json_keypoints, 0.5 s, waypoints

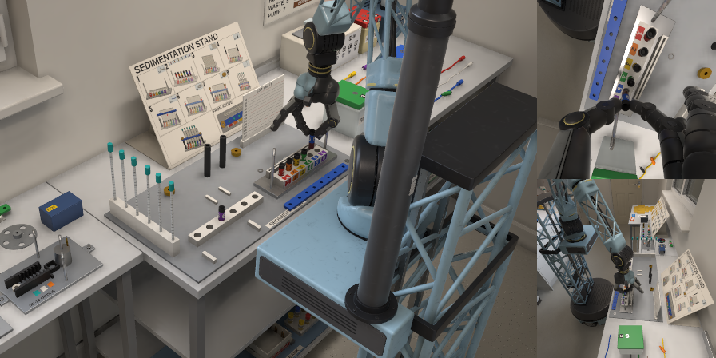R 485 -365 911, 0 1 -100, 95 30 0, 10, tips 0 -19 175, 30 100 174, 0 14 177, -30 100 174. Camera -419 969 1952, 49 -63 -60, -76 -65 6
{"arm": {"points": [485.2, -366.1, 1030.5, 470.6, -369.1, 910.5, 498.7, -360.2, 910.5], "thumb": [0.0, -19.2, 175.1], "index": [30.3, 100.4, 174.4], "middle": [0.0, 13.7, 177.4], "ring": [-30.3, 100.4, 174.4]}}

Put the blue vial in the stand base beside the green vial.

{"arm": {"points": [485.7, -366.9, 1014.5, 476.4, -369.2, 894.5, 495.5, -363.2, 894.6], "thumb": [0.0, -8.7, 171.2], "index": [30.3, 100.0, 174.6], "middle": [0.0, -1.7, 170.7], "ring": [-30.3, 100.0, 174.6]}}
